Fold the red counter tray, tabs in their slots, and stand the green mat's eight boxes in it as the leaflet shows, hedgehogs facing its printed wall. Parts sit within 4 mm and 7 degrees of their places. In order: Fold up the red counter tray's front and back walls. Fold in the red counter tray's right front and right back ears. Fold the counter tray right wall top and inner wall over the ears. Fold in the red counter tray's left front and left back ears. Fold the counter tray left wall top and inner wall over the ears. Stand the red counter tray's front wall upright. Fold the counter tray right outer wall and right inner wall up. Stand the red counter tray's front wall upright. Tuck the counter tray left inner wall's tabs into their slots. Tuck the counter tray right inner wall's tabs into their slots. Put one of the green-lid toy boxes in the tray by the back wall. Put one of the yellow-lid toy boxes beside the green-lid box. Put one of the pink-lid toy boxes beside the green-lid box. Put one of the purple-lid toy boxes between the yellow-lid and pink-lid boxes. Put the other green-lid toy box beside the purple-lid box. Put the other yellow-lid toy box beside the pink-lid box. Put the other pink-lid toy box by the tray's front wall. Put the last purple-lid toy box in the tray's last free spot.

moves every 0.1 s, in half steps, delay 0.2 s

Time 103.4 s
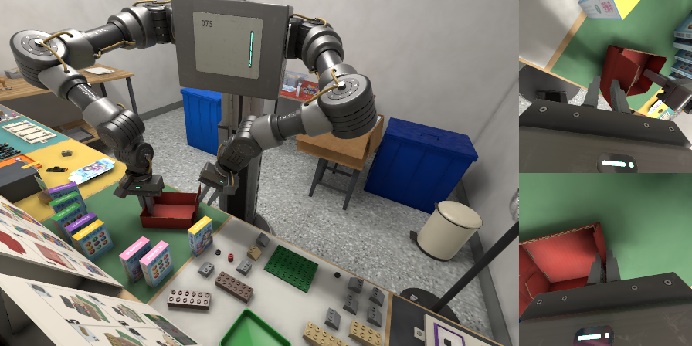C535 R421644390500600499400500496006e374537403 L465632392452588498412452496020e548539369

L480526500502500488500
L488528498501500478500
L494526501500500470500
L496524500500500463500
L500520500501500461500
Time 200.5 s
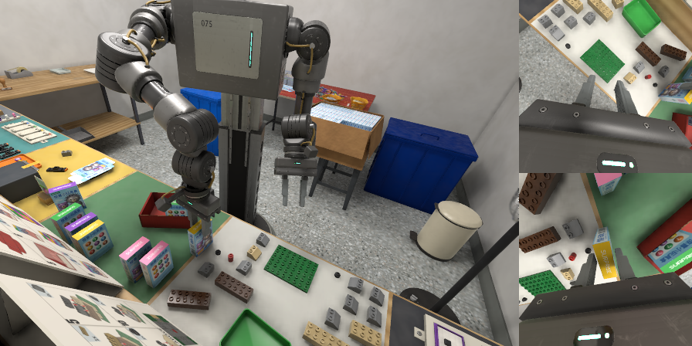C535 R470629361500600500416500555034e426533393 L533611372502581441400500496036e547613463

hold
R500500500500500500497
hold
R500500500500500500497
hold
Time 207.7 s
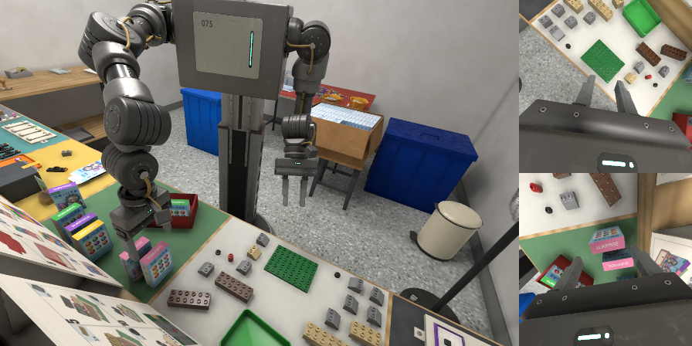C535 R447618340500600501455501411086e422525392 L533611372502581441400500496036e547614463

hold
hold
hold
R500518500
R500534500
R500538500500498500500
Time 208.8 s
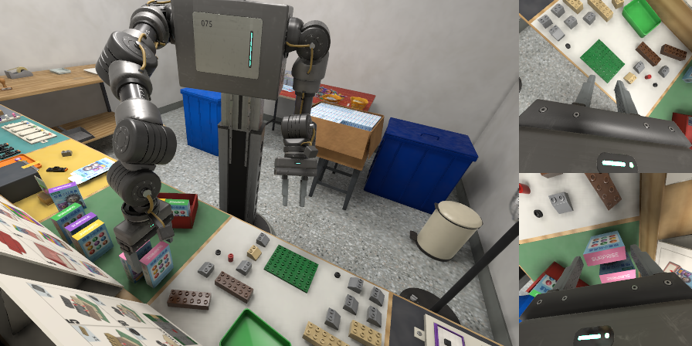C535 R447628339500600500456500410086e428533393 L533611372502581441400500496036e547614463

hold
hold
R500498500500500500497
hold
R500500500500500500497
R500500500500500500497
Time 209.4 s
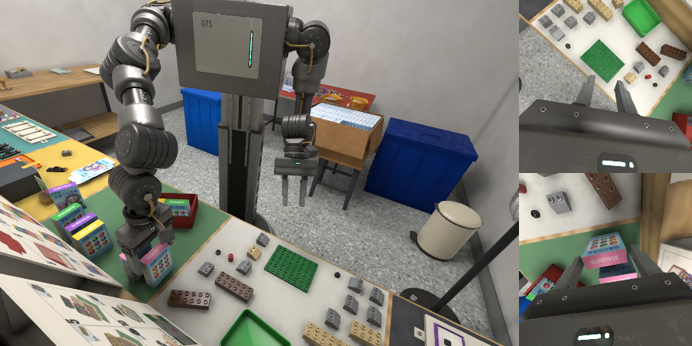C535 R447629339500600500456500410083e429535394 L533611372502581441400500496036e547614463

R500500500500500500497
R500500500500500500497
R500500500500500500497
R500500500500500500497
R501500502500500500497
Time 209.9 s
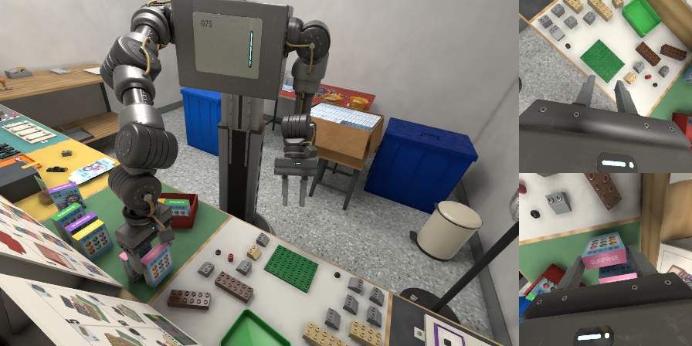C535 R447629338500600500456500410076e430535394 L533611372502581441400500496036e547614463

R501500502500500500497
R498500501500500500497
R497500499500500500497
R500500500500500500497
R500500500500500500497
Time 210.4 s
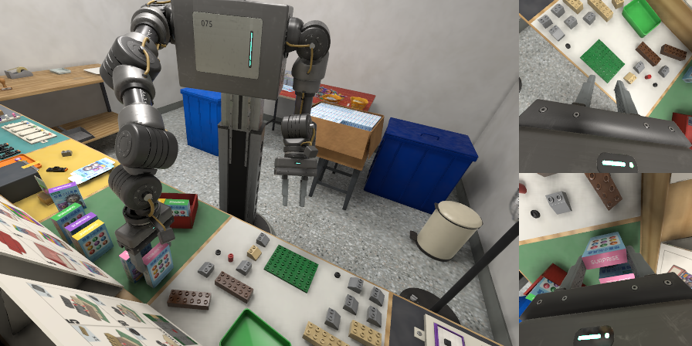C535 R447629339500600500456500410068e430535394 L533611372502581441400500496036e547614463

hold
R500500500500500500497
hold
R500500500500500500497
R500490500
R500472500500500500497
R500454500
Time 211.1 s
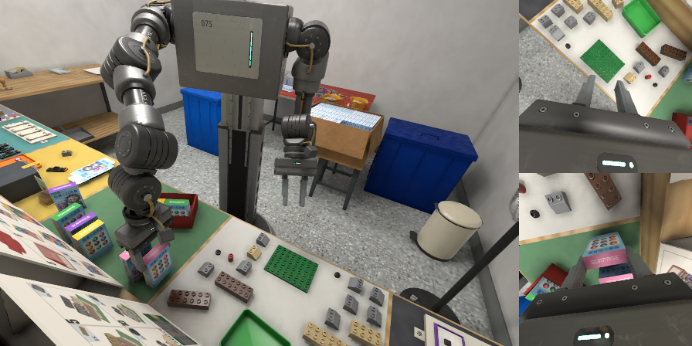C535 R447629338500600500456500410066e430535394 L533611372502581441400500496036e547614463

R498442501
R499428509500504500500
R500410520500512500500
R500414546502526499500
R499432579502546499500
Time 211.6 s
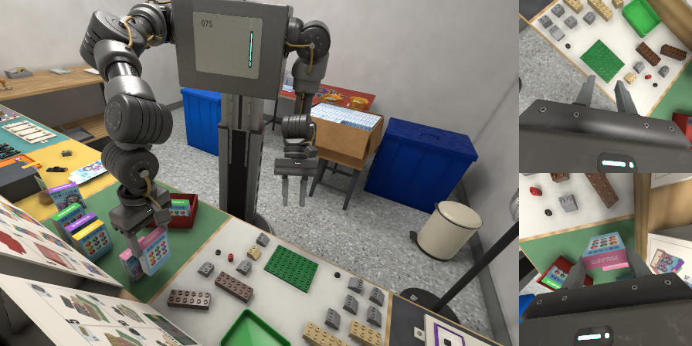C535 R447615340499600500454500411066e423524392 L533611372502581441400500496036e547614463

R499456605500560500500e404458508
R500476617500568500500e420458512
R499492626502574499500e434472513
R501500630502576499500e453480511
R501504621502570499500e465492509
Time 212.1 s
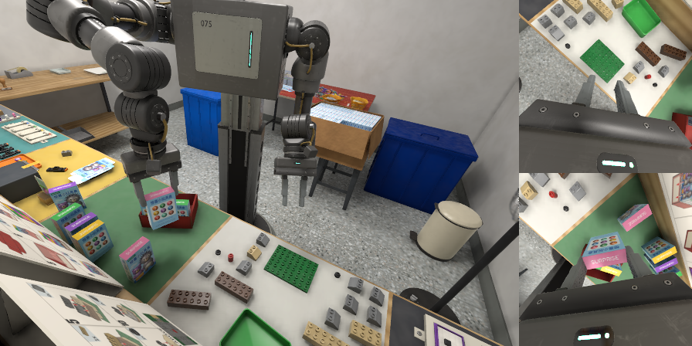C535 R447601363500600499418499443066e401509393 L532611372502581441400500496036e547614463

R500506608502562499500
R499508581504546498500
R499506548504528500500e498500501
R500504522503512501500e506488499
Re502494499
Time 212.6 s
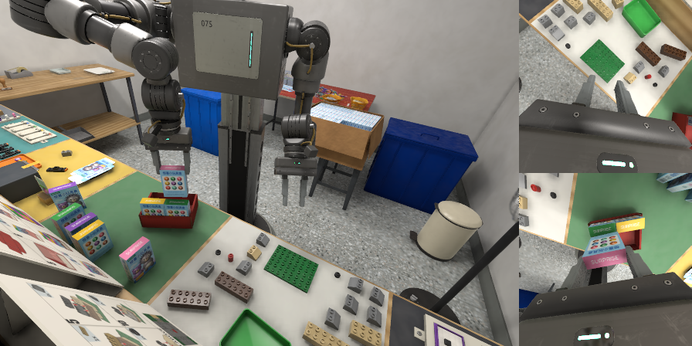C535 R447602389500600499400500492066e392508395 L533611372502581441400500496036e547614463

hold
hold
hold
R500522500
R501544497
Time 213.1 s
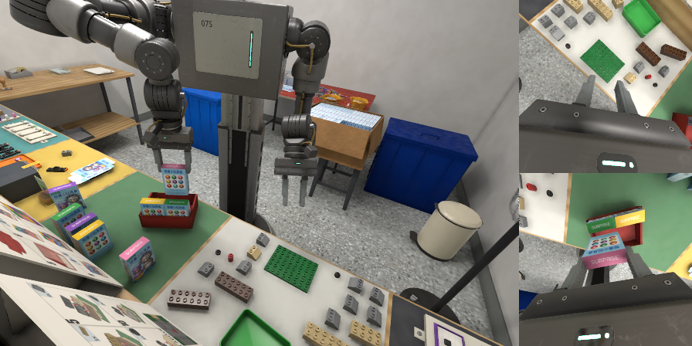C535 R447602391500600500400500495066e393507395 L533611372502581441400500496036e547614463

R501554497
R500552496
R501548497
R501546497
R501550497
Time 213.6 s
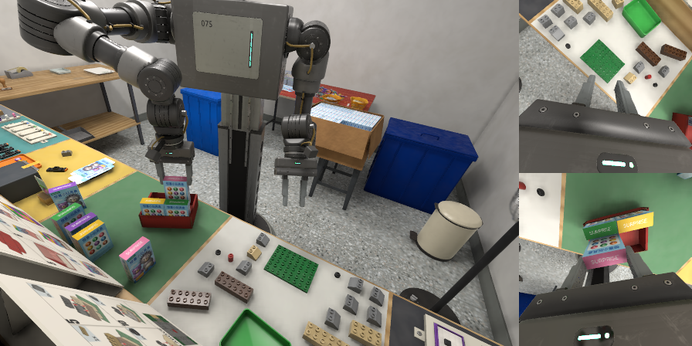C535 R447614390500600500400500495066e394516394 L533611372502581441400500496036e547614463

R502554499
R504548498
R502538499e511526500
R502524499e506510499
R500510500e500502500
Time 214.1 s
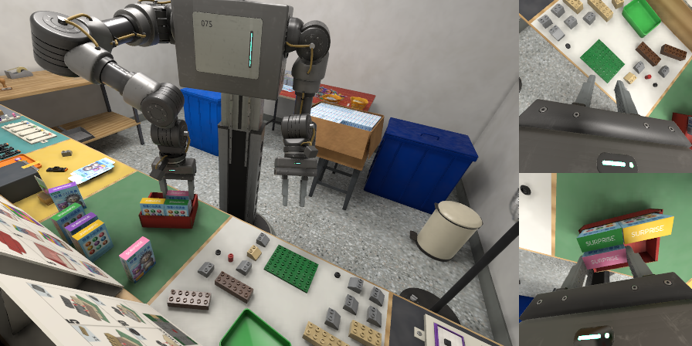C535 R448627390500600500400500495066e396526394 L533611372502581441400500496036e547614463

Re498502501
hold
hold
hold
R500502500500502500516
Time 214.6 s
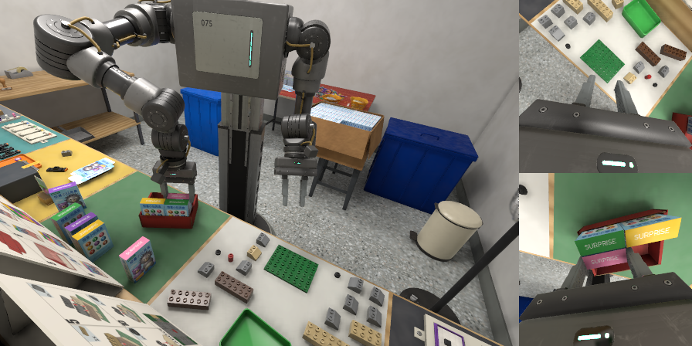C535 R448629390500600500400500495066e396528394 L533611372502581441400500496036e547613463

hold
hold
hold
R500496500
R501480502
R496462502
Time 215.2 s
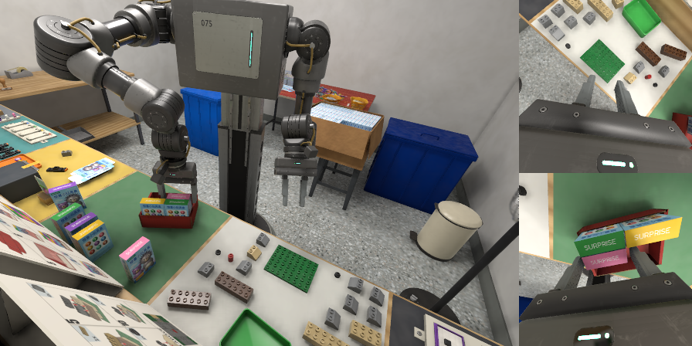C535 R448629389500600500400500496082e396528394 L533611372502581441400500496036e547613463

R477450501500506500500
R452450499500514500500
R415468499500524500500
R384490504502532499500
R369500503502536499500e383490547
